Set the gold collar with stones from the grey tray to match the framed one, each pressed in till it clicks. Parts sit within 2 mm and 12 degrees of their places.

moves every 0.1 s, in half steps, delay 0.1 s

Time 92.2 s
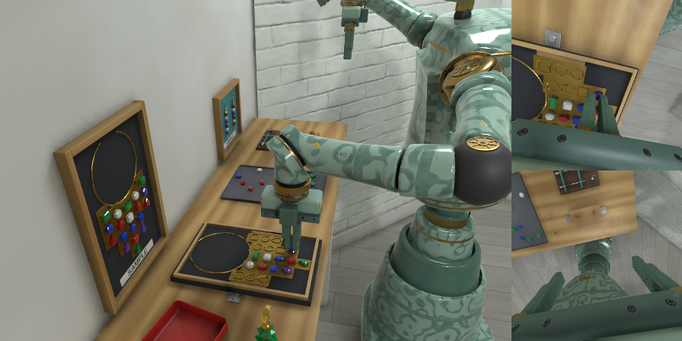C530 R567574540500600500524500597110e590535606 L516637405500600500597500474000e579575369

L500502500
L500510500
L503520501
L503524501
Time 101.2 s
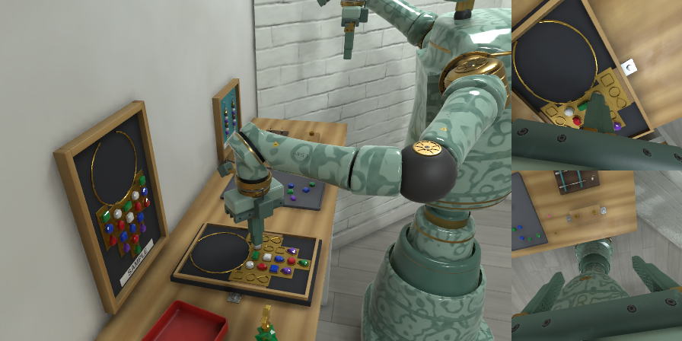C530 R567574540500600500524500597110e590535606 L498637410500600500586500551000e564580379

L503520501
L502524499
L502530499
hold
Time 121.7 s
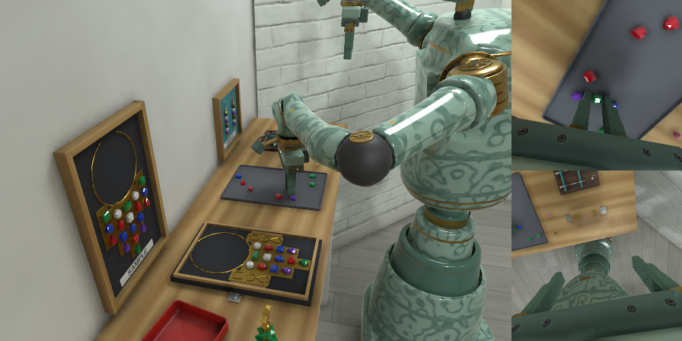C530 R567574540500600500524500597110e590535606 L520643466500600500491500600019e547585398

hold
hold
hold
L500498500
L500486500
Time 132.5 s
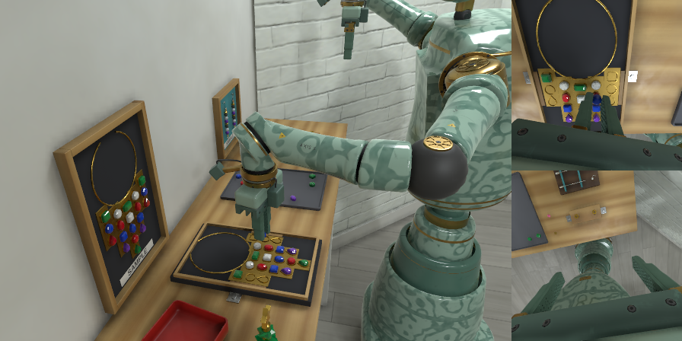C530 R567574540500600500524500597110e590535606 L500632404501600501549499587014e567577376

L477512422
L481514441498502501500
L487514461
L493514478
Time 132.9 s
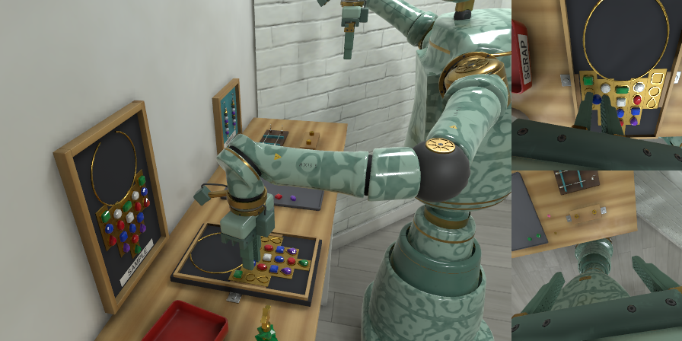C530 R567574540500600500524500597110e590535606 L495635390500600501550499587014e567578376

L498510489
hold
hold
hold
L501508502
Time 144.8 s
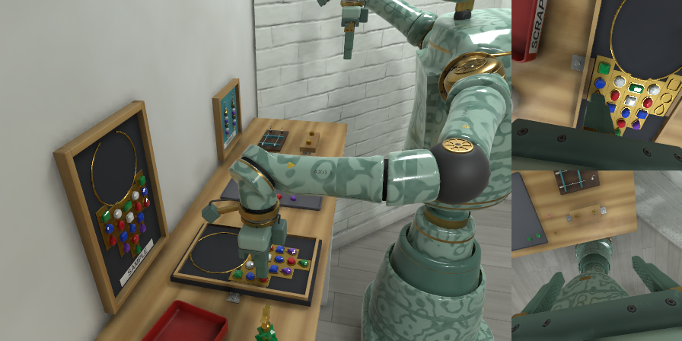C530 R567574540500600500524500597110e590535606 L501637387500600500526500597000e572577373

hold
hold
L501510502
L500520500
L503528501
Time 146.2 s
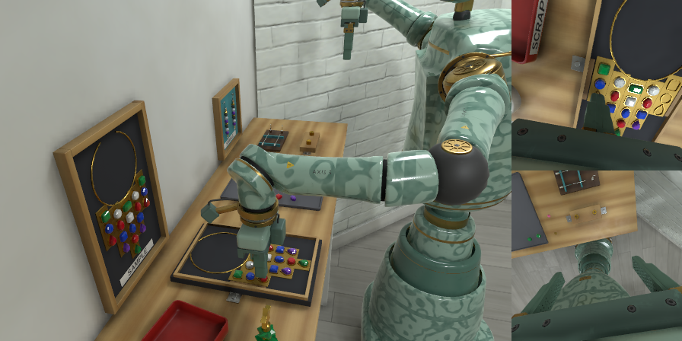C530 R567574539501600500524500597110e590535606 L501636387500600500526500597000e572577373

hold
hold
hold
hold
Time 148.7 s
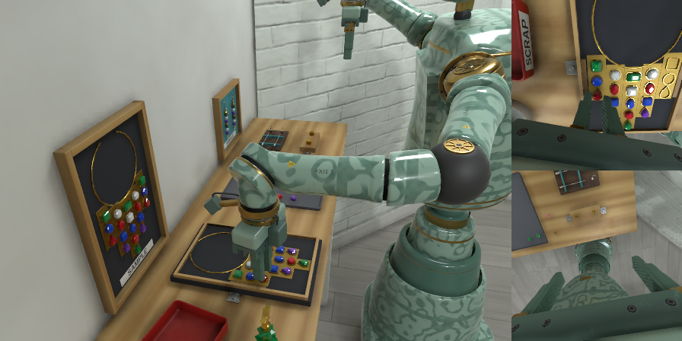C530 R567574540500600500524500597110e590535606 L501636386501600500550499587017e572577373

L500512500500498500500
L501522502500496500500
L501516502
L500504500498500501490
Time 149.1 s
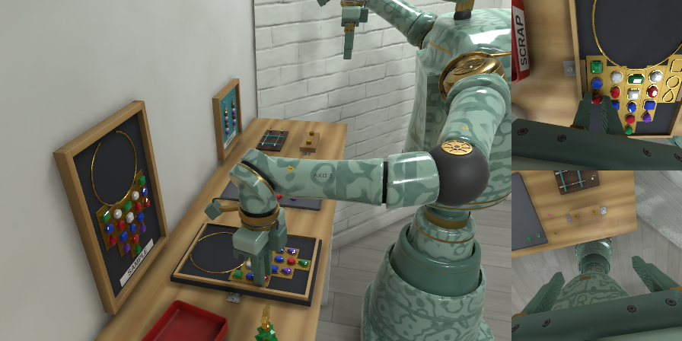C530 R567574539500600500524500597110e590535606 L501639387501600500548499587017e572578373

hold
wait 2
L502498499500500500495
L502486499
L501476502501492502500
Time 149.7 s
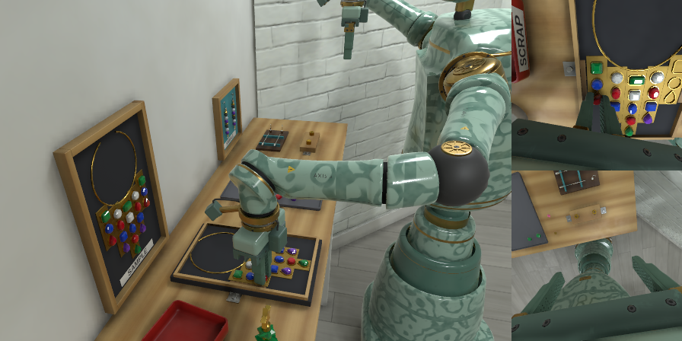C530 R567574540500600500524500597110e590535606 L501638386500600500549500587012e572578373

L501482502501462502500
L502496499500434500500
L502504499500434500500
L500504500500450500500
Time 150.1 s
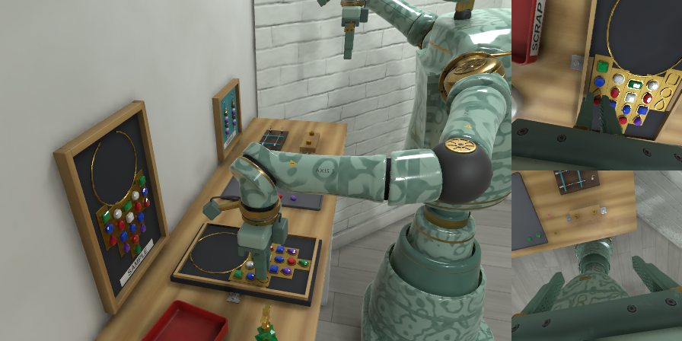C530 R567574540500600500524500597110e590535606 L501637386500600500512500599012e573577373

L500500500500474500500
hold
hold
L502508499500494500500
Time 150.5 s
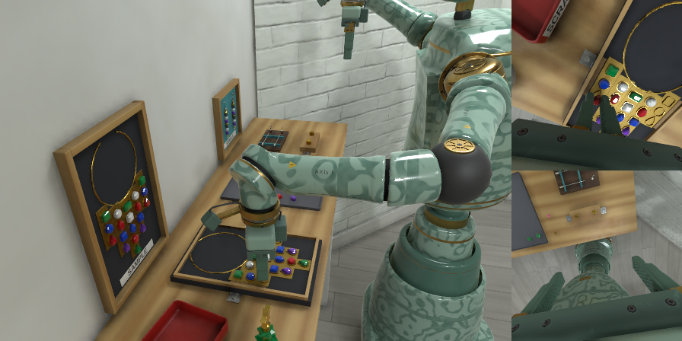C530 R567574540500600500524500597110e590535606 L501637386500600501500499600012e573577373

L503516498500490500500
L503516501
L500510500500498500500
hold
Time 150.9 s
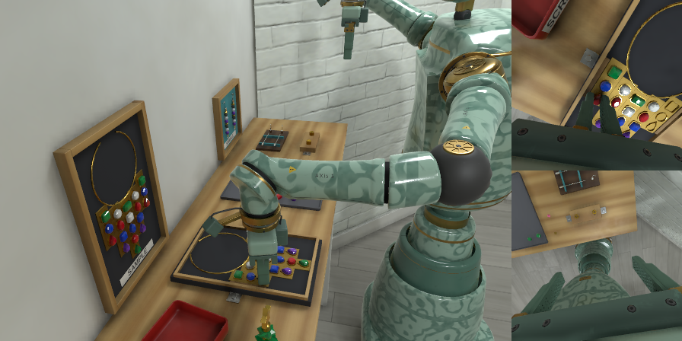C530 R567574539500600500524500597110e590535606 L501640386500600500495500600012e573578373

L500504500500500500510
L500504500500500500506
L500502500
hold
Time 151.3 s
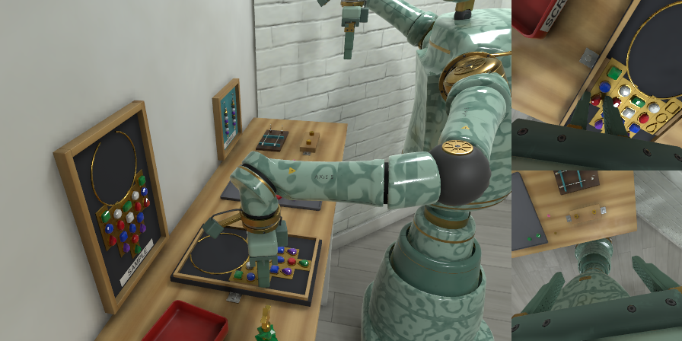C530 R567574540500600500524500597110e590535606 L501640386500600500495500600018e573578373

L500498500
L500488500
L500480500
L501484502
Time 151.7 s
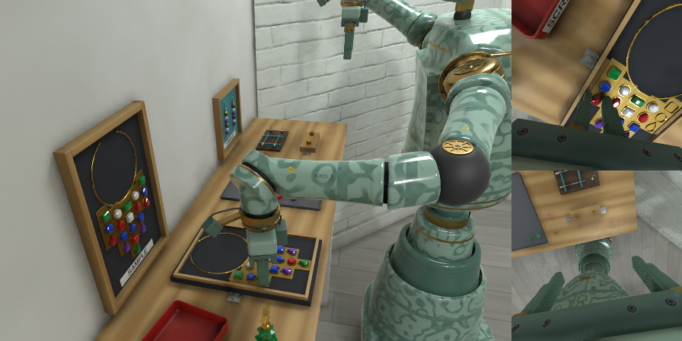C530 R567574540500600500524500597110e590535606 L501638386500600501495499600018e573577373

L499494503
hold
hold
L502498499500500500482
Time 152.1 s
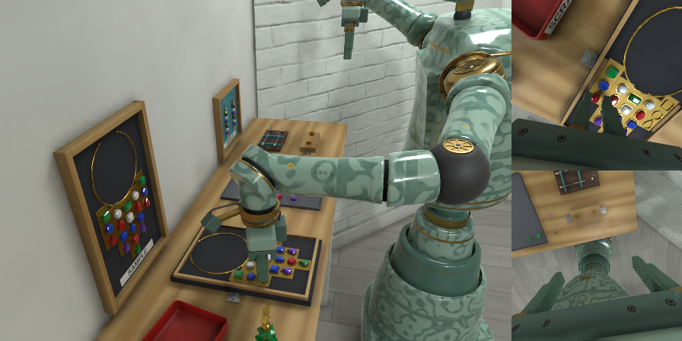C530 R567574540500600500524500597110e590535606 L501637387500600500495500600018e572577373

hold
hold
hold
L500502500
L500512500
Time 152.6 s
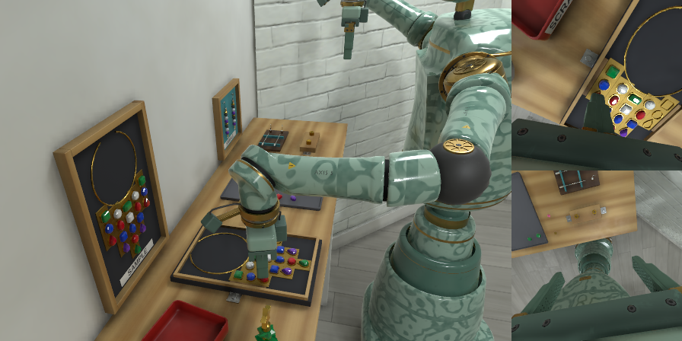C530 R567574540500600500524500597110e590535606 L501637386500600501495499600000e572577373

L503522501
L503524501e498498501
L502530499
L503530501
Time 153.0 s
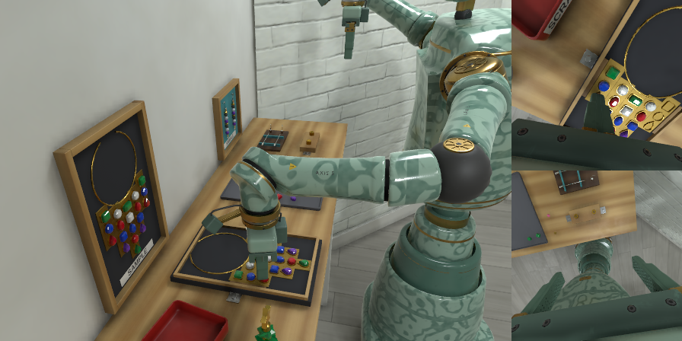C530 R568574540500600500524500597110e590535606 L501638387499600500495500600000e572576373

hold
hold
hold
L503506501
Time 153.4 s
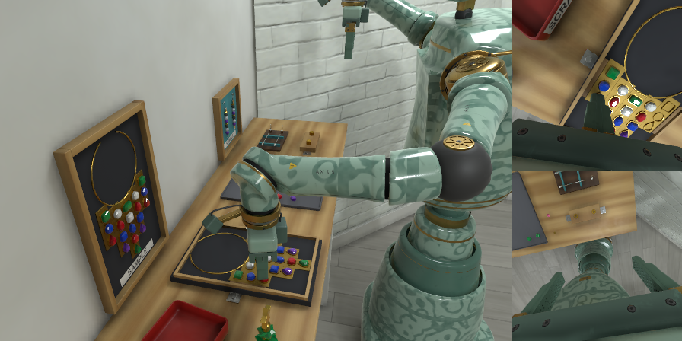C530 R568574540500600500524500597110e590535606 L501638387499600500495500600000e572577373

L504486502501502497500
L506474517500504500500
L515470538500510500518
L526478571500518500500
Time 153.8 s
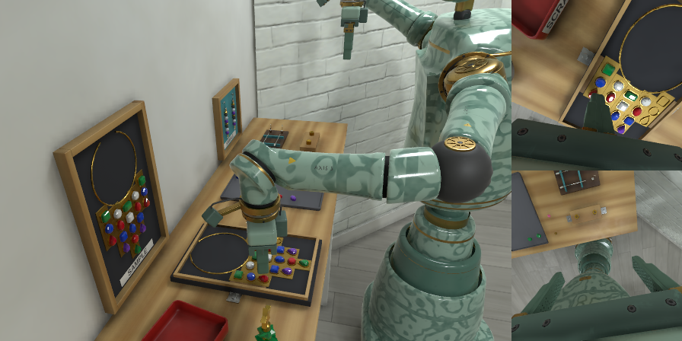C530 R568574539500600500524500597110e590535606 L503634391500600500499500600009e573575372

L534486599500524500500
L540492612502528499500
L542496615502530499500
L542498615502530499500
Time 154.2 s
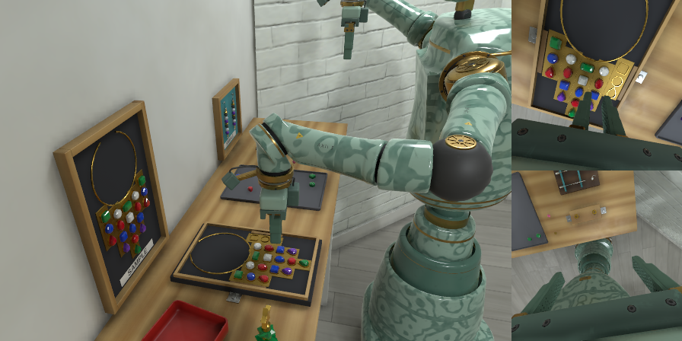C530 R567574540500600500524500597110e590535606 L511632414500600500519500598018e572576373

L542500615502530499500
L541500616502530499500
L540500615502530499500
L541500616502530499500
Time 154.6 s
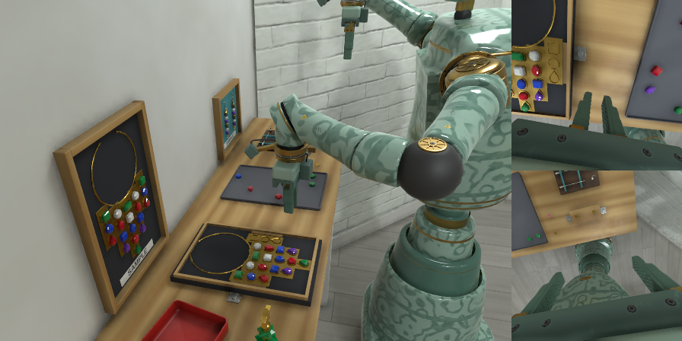C530 R567574540500600500524500597110e590535606 L521632442500600500544500590018e563580380

L542498615500528500500
L541498614500528500500
L541500614502530499500
L540506607502528499500
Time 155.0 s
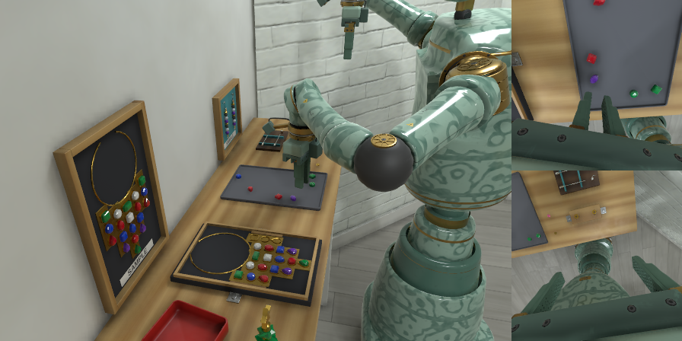C530 R567574540500600500524500597110e590535606 L530632467500600499562500578018e549583395

L535512596502524499500
L529516579502520499500
L523520559503516501500
L516524540503510501500
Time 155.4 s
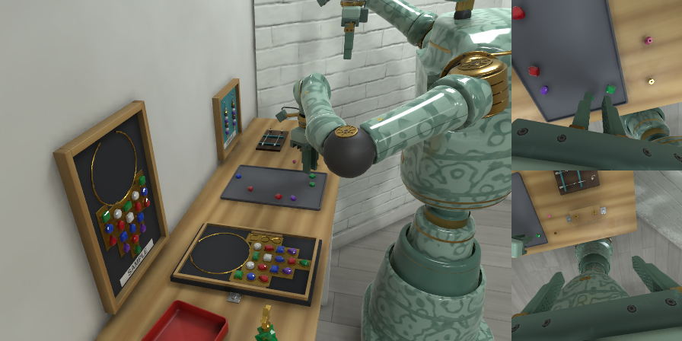C530 R567574540500600500524500597110e590535606 L536637483500600500573500568018e542587410

L509522525500506500500
L505512511
hold
hold
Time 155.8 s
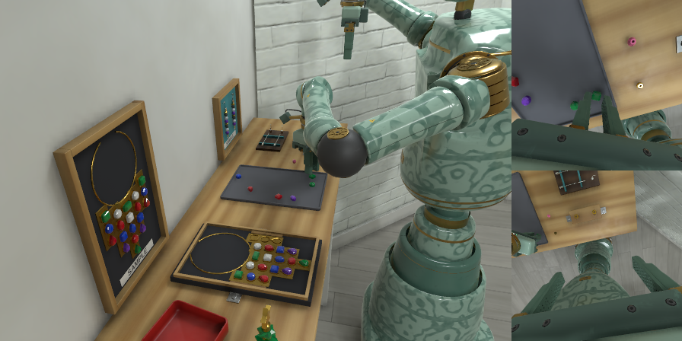C530 R567574540500600500524500597110e590535606 L537639485500600499574500567018e541589413

hold
hold
L502514499502498499500
L503526498500496500500
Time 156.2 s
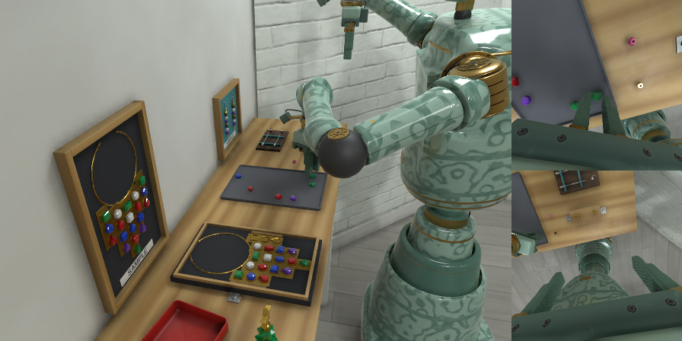C530 R567574540500600500524500597110e590535606 L537640485500600500574500568018e541590413

L502518496
L502504499500500500489
hold
L502500499
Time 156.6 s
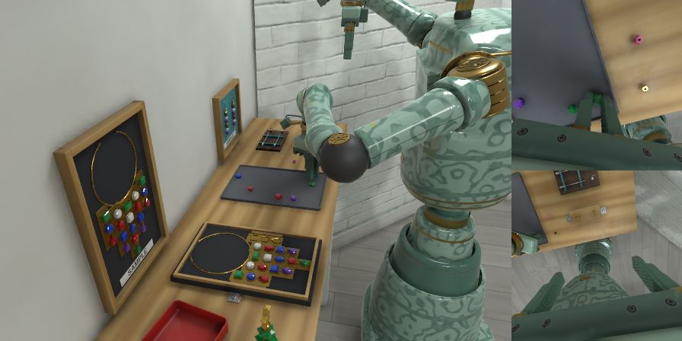C530 R567574540500600500524500597110e590535606 L537643485500600500573500568014e542591413

hold
L500496500
L500486500
L499474498
L493466485500496500500
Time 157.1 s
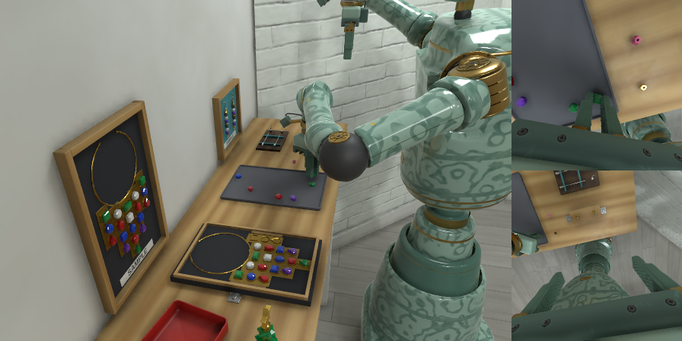C530 R567574540500600500524500597110e590535606 L537640485500600500573500568014e541589412

L481464467500492500500
L461468435500484500500
L445474407500478500500
L441486396500476500500
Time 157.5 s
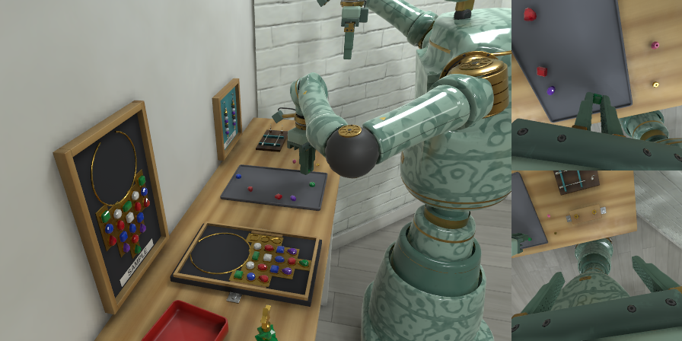C530 R567574540500600500524500597110e590535606 L529633472500600501565499576014e546583400

L438494395498476501500
L439500397498474501500
L439500397498474501500
L440500394498476501500
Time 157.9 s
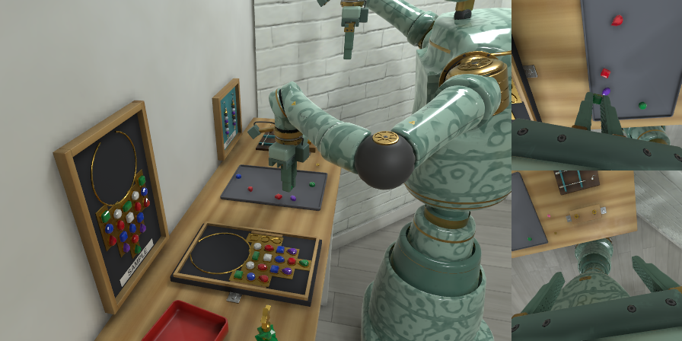C530 R567574540500600500524500597110e590535606 L513632446500600501547499588014e555580387

L439500397498476501500
L443504403498478501500
L449508412498480501500
L458512427498482501500
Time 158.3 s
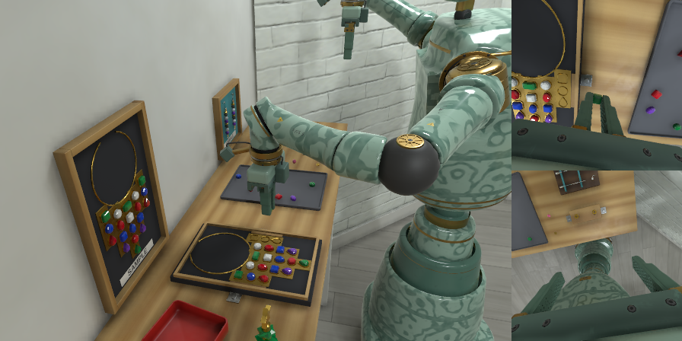C530 R567574540500600500524500597110e590535606 L501633425500600501532499595014e560579382

L467514445498486501500
L479516466498492501500
L488516481498494501500
L495508492
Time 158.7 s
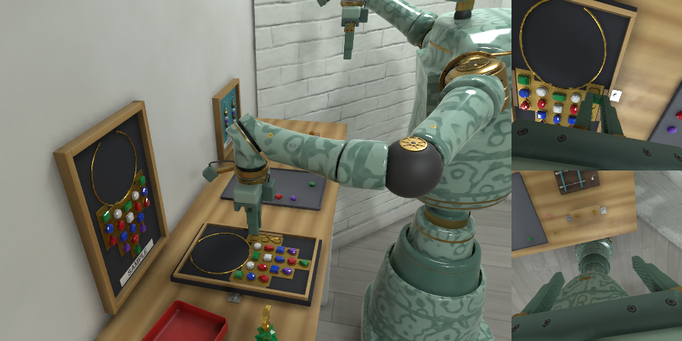C530 R567574540500600500524500597110e590535606 L497637418500600500526500597014e560580382

hold
hold
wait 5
L501506502
L501514502500498500500
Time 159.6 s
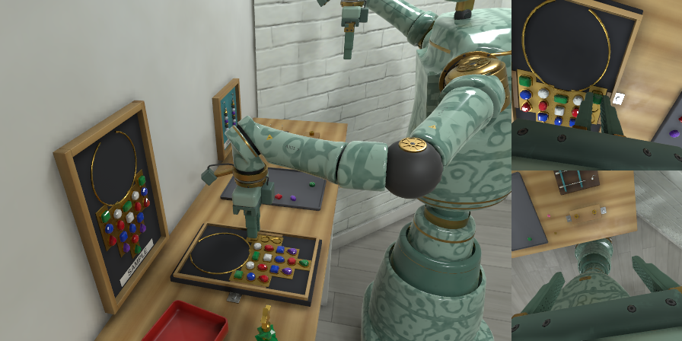C530 R567574540500600500524500597110e590535606 L497637418500600500525500597014e560581382

L502514499
L502510499
hold
L500506500502500499510
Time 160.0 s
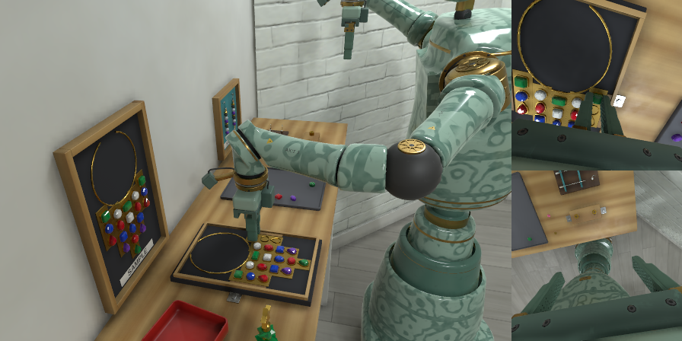C530 R568574540500600500524500597110e590535606 L497639418500600500524500597014e560581382

L500506500502500499506
hold
hold
L500500500
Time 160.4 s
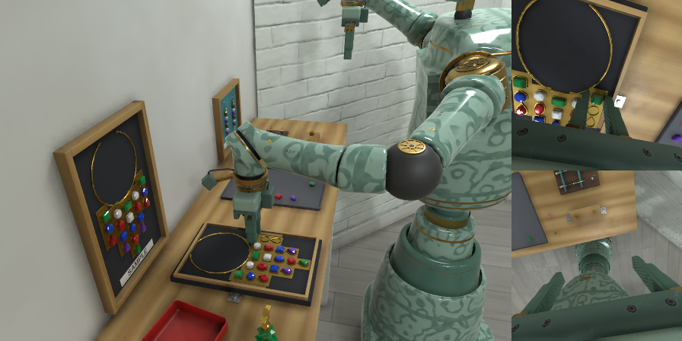C530 R568574540500600500524500597110e590535606 L497640418500600500524500597023e560581382

L501490502
L501482502
L500484500
hold
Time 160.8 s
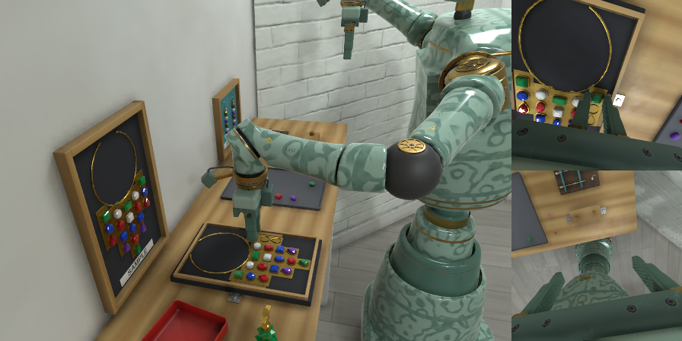C530 R567574540500600500524500597110e590535606 L497637418500600500524500597020e560580382

hold
L500500500500500500480
hold
hold
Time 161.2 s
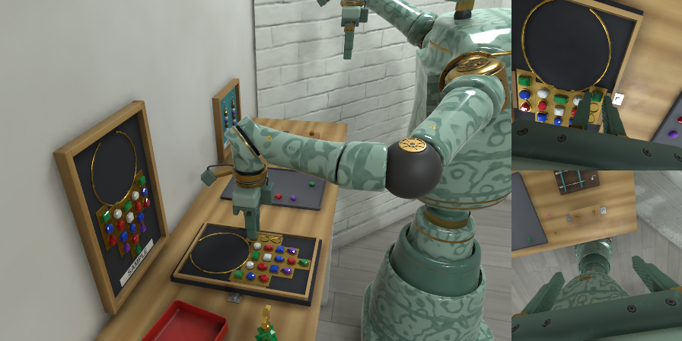C530 R567574540500600500524500597110e590535606 L497637418500600500524500597000e560580382

hold
L503500501
L503510501
L502520499
L502524499
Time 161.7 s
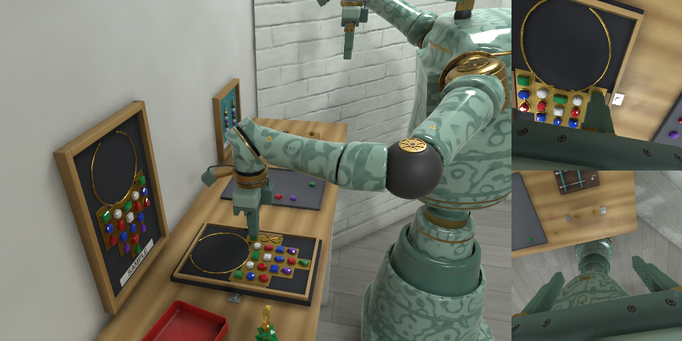C530 R568574540500600500524500597110e590535606 L497638418500600501524500597000e561581382

L502530499
L502530499
hold
hold
L502506499
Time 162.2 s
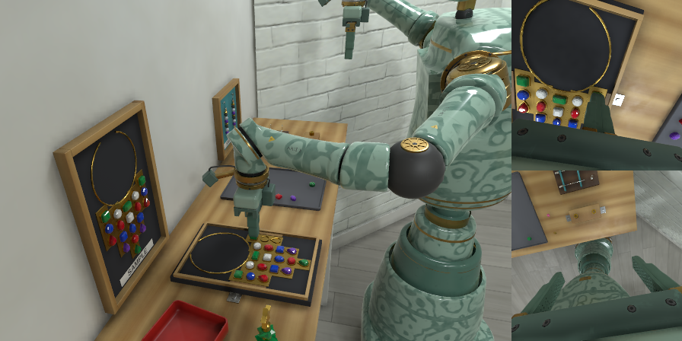C530 R568574540500600500524500597110e590535606 L497638418499600501524500597000e561581382

L501486502
L498474515
L496470535500496500519
L492478569500492500500
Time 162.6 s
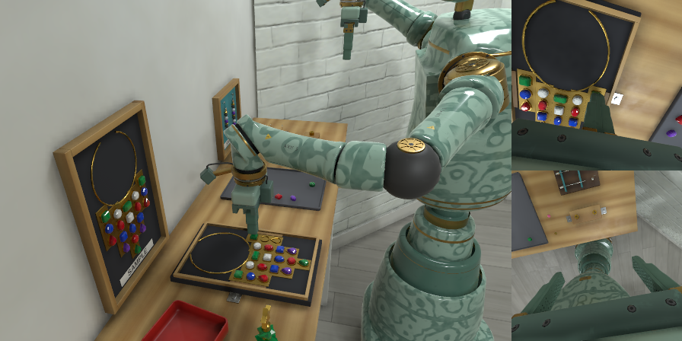C530 R567574539500600500524500597110e590535606 L496635420500600501524499597000e559580384

L486486597500492500500
L483492608500492500500
L484496610500490500500
L486500608500490500500
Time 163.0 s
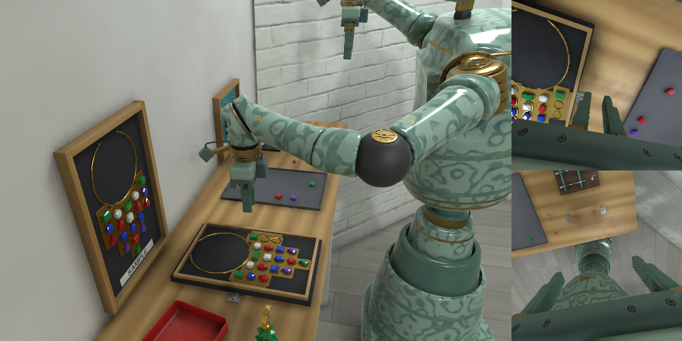C530 R567574540500600500524500597110e590535606 L493632444501600500516500599019e548580396

L486500608501490502500
L484500610501490502500
L486500608500490500500
L488508600500490500500
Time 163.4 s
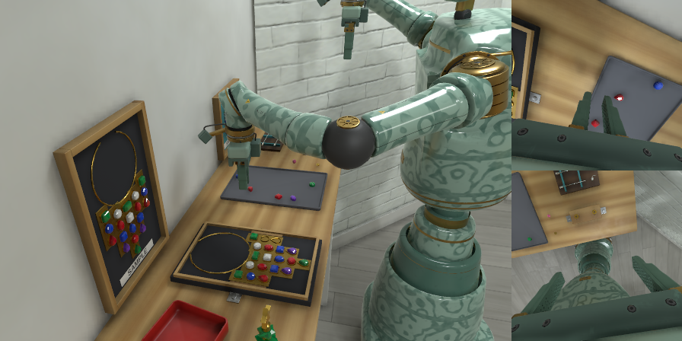C530 R567574540500600500524500597110e590535606 L490632468501600500509500600019e538581415

L489514590501492502500
L491520575501494502500
L492522558501494502500
L496524538
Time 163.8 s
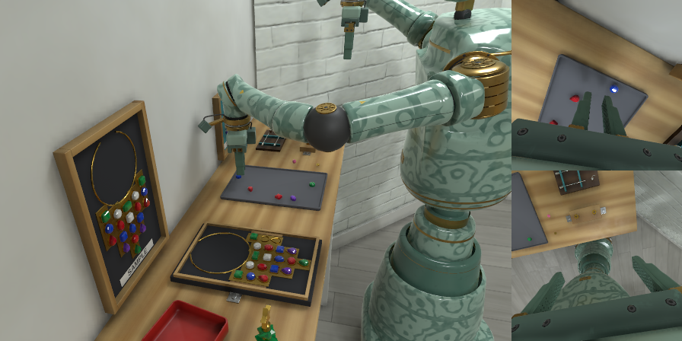C530 R567574540500600500524500597110e590535606 L487636485500600500503500600019e535582430

L498522523
L499514510
L501504502500500500500
L502500499
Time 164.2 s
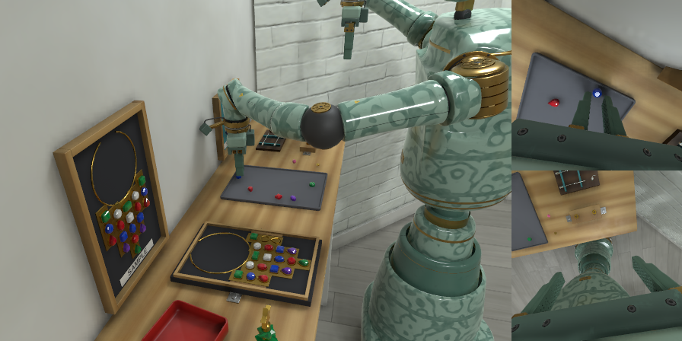C530 R567574540500600500524500597110e590535606 L487639488500600500502500600019e535584434

hold
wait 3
L501500497
hold
hold
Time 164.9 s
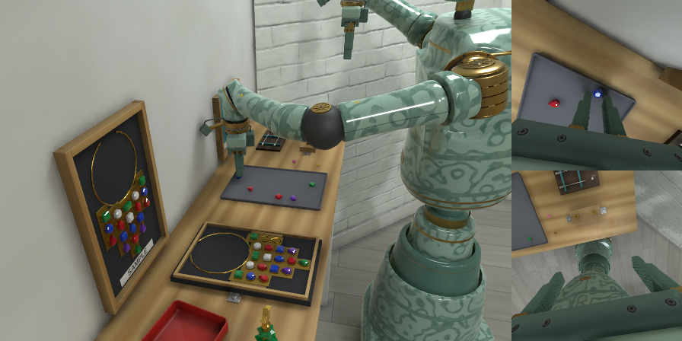C530 R567574540500600500524500597110e590535606 L487639488500600500502500600019e535584433

hold
L498510501500498500500
L497518502500496500500
L498514501
L500504500500498500489
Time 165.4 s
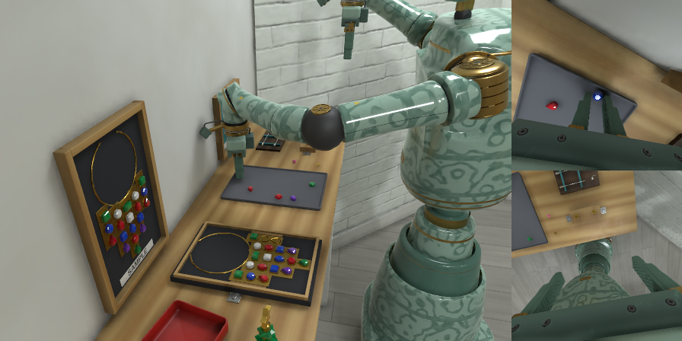C530 R567574540500600500524500597110e590535606 L486642488500600500501500600019e535585435

hold
hold
hold
L500496500
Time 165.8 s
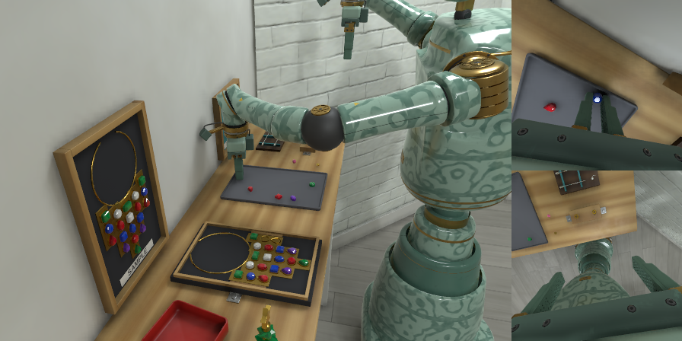C530 R567574540500600500524500597110e590535606 L486642488500600500500500600014e535585435

L500484500
L502472496
L505466482
L511466465
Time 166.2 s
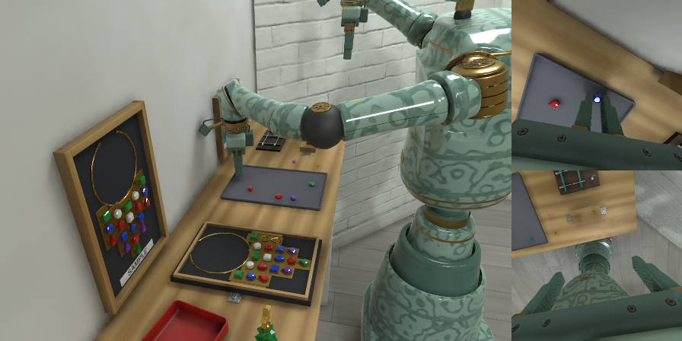C530 R567574540500600500524500597110e590535606 L487636486500600500500500600014e535583432

L515468431
L523474402500500500500
L528484387
L530494386
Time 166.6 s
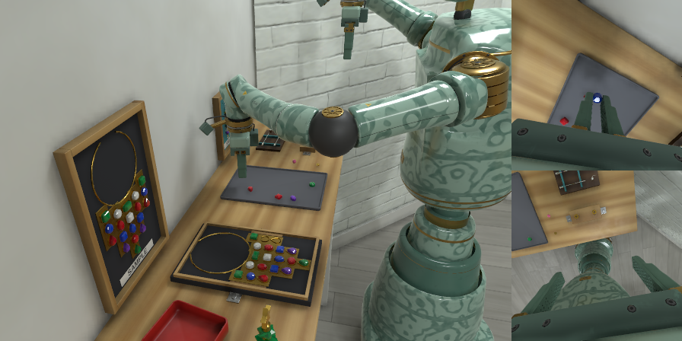C530 R567574539500600500524500597110e590535606 L491632468499600500500500600014e539580413

L530498386e544504406
L528500387499498498500
L530500386
L528498387
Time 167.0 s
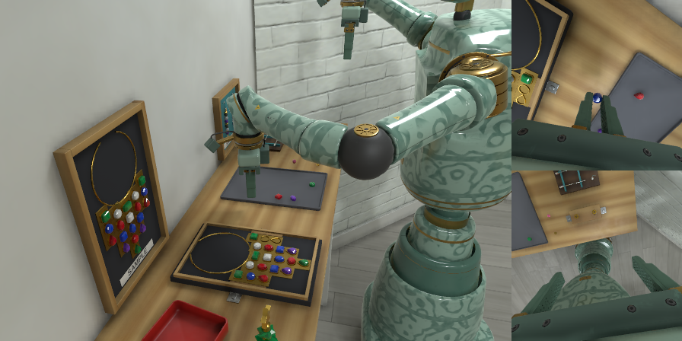C530 R567574540500600500524500597110e590535606 L498632440500600500499500600014e550580393

L528504395
L524508407
L519512422
L516514440
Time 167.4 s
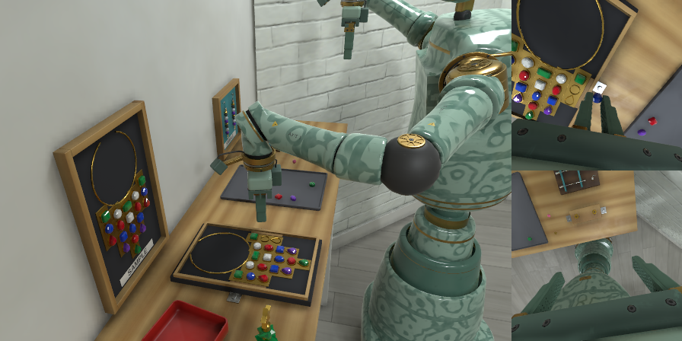C530 R567574539500600500524500597110e590535606 L502634422500600500499500600014e562579380

L512514459
L507514477
L502508489
hold
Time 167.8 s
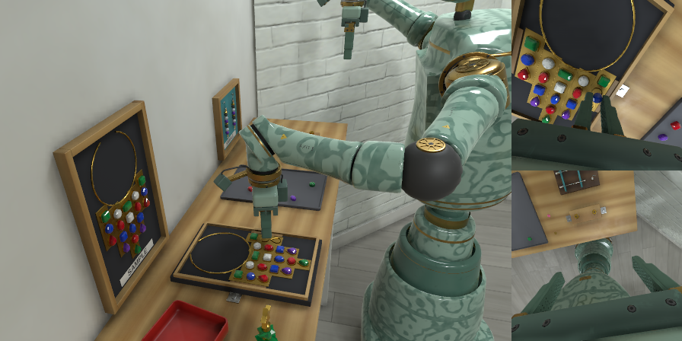C530 R567574540500600500524500597110e590535606 L504637416500600500499500600014e565579378

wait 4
L501500502
hold
hold
hold
L501506502
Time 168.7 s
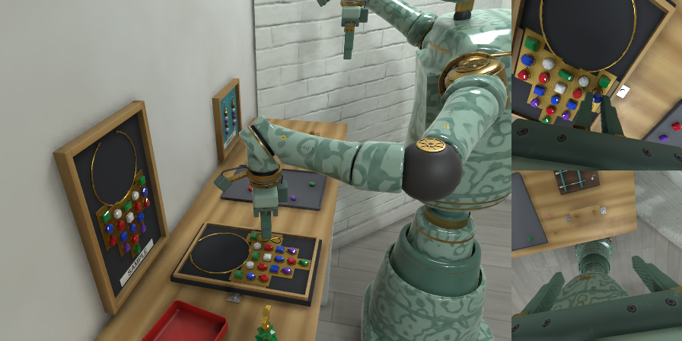C530 R567574540500600500524500597110e590535606 L504637416500600500499500600014e565579378

L501514502
L500514500
L500510500
hold
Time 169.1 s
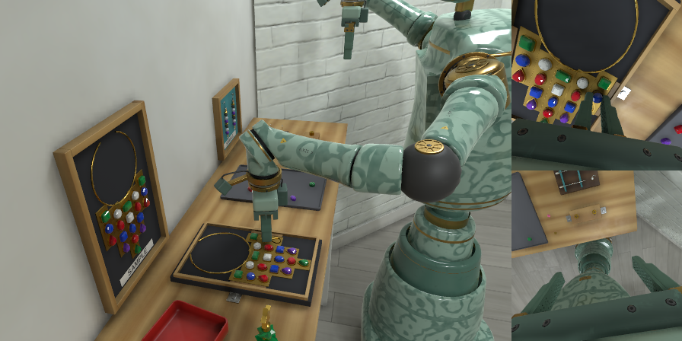C530 R567574539500600500524500597110e590535606 L504640416500600500499500600014e565580378

L503502501500498500510
L503502501500498500506
hold
hold
